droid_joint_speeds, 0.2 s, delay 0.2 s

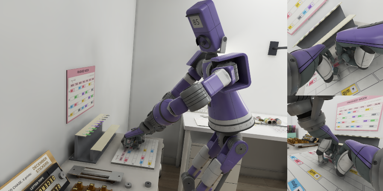R joints 55 16 -85 83 -47 -37 126, 481 141 18, 36 61 -71, 86 8 50, 0, tips 21 44 80, 17 49 125, 6 43 74, -10 40 66. L joints 91 48 -114 104 16 -45 85, 492 170 7, 6 3 -100, -98 21 -5, 10, tips 18 -29 107, 18 -65 108, 7 -43 73, -10 -40 65. Torso joints 476. Base. Camera 520 1203 519, -7 -98 -21, -100 6 8

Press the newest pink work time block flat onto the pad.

[0.05, 0.07, 0.00, 0.18, 0.17, -0.07, -0.15, 1.00, 0.000, 0.000, 0.000, 0.000, 0.000, 0.000, 0.000, 0.000, 0.000, 0.000, 0.000, 0.000, 0.08, -0.04, 0.09, 0.06, 0.18, -0.26, 0.06, 0.89, 0.000, 0.000, 0.000, 0.000, 0.000, 0.000, 0.000, 0.000, 0.000, 0.000, 0.000, 0.000, 0.000, 0.000, 0.000, 0.00]
